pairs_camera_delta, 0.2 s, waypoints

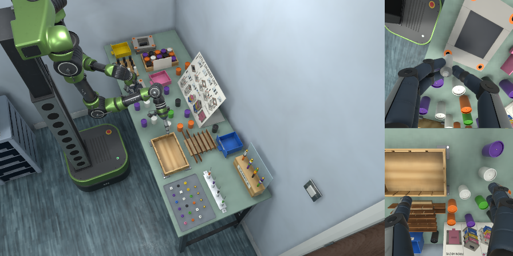R -180 -33 1770, -7 53 85, -48 -76 43, 126, tips 0 -75 146, 12 74 147, -12 74 147. L -399 -251 1973, -7 52 85, 72 -56 40, 9, tips 0 12 144, 12 -14 146, -12 -13 146. Base. Camera 1669, 7 -53 -84

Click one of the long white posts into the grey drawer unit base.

R: position x=+0 y=+0 z=+0 rotation rx=-0.1 ry=+0.0 rz=+0.1 index index_x=+0 index_y=+0 index_z=+0 middle middle_x=+0 middle_y=+0 middle_z=+0 | L: position x=+0 y=+2 z=+3 rotation rx=-0.3 ry=+0.1 rz=+0.0 grip=-9 thumb thumb_x=+0 thumb_y=-17 thumb_z=-8 index index_x=+0 index_y=+18 index_z=-8 middle middle_x=+0 middle_y=+15 middle_z=-6 | base forward=+0 left=+0 turn_left=+0.0
